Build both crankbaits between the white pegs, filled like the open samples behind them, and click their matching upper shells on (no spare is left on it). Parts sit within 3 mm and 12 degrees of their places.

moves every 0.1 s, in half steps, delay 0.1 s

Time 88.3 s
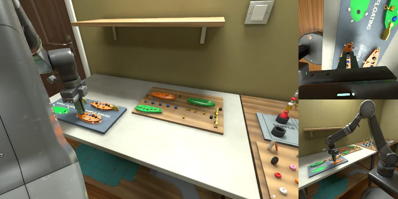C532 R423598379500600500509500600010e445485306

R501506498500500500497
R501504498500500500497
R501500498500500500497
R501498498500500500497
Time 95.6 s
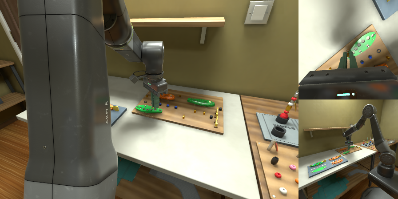C532 R498593378501600500442500581007e475481306

R369494480501462503500
R369494480499462502500
R369494480500462500500
R369494480502462501500
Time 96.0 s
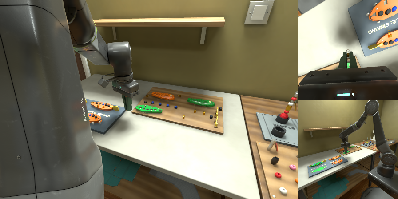C532 R469592374501600500421500561007e465478299

R371494481501464503500
R378498481499470502500
R388502483499478502500
R414510487499488502500
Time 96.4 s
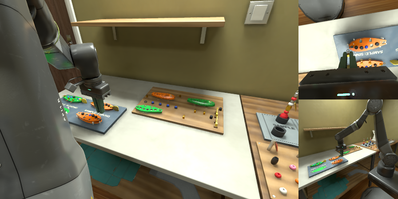C532 R442592370500600500409500541007e455478296

R444516491
R473514498
R491508499502500501500
R500504500
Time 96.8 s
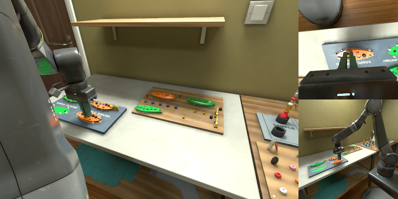C532 R434595369500600500408500540007e452479298

hold
hold
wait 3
R504498498
hold
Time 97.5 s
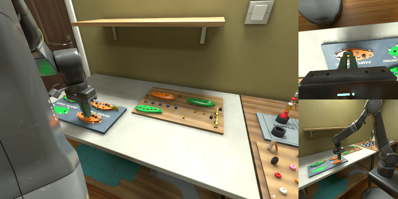C532 R434595369500600500408500540007e452480298

hold
hold
R501506498
R502512497
R502512497
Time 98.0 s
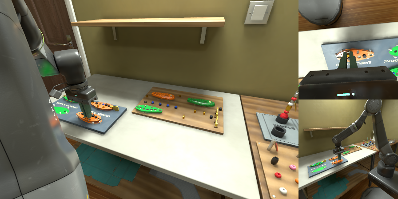C532 R434597369500600500408500540007e451480298

R501508498
R501508498
R501508498
hold
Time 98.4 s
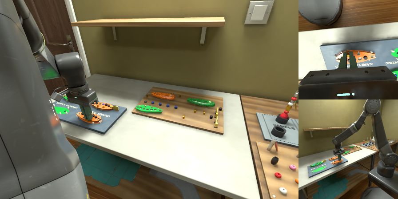C532 R434599369500600500408500540007e451480300

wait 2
R503500499
R501502498500500500510
R501502498500500500507
hold
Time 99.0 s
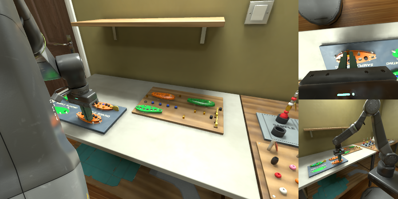C532 R434600369500600500408500540007e450481300

hold
hold
hold
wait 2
R501490498
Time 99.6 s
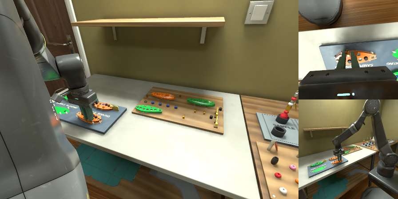C532 R434600369500600500408500540014e450481300

R504480500500500500506
R519474514
R540472530500502500500
R564480552500506500500
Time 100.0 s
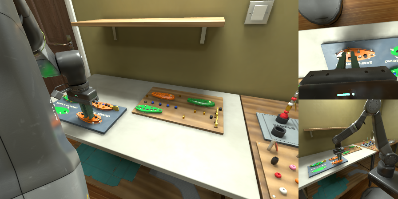C532 R437595371500600500408500540014e453480300

R584488569500510500500
R597496579500512500500
R601498579500512500500
R601500579500512500500
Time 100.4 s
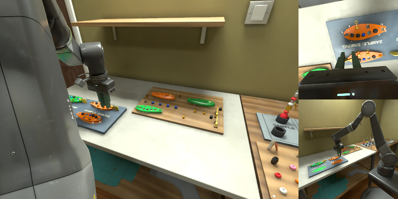C532 R455593387500600500412500547020e460485311

R600500581501512498500
R600500581501512498500
R599502580502512501500
R593506574502512501500
